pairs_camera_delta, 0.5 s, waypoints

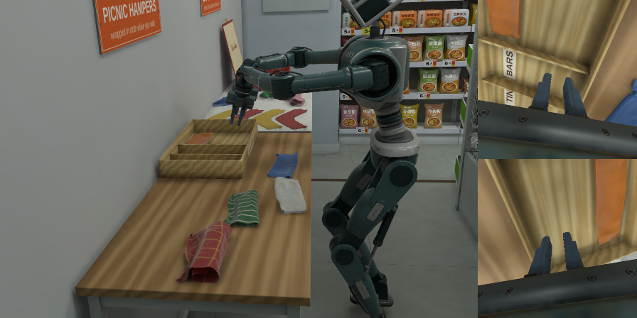R 6 -203 2231, -22 91 35, -97 -25 5, 20. L -13 -153 2095, -22 91 36, 97 25 -5, 20. Base. Camera 706, -4 -94 -34

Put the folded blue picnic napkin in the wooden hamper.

R: position x=+0 y=+0 z=+0 | L: position x=+0 y=+0 z=+0 | base forward=-77 left=+72 turn_left=+0.1
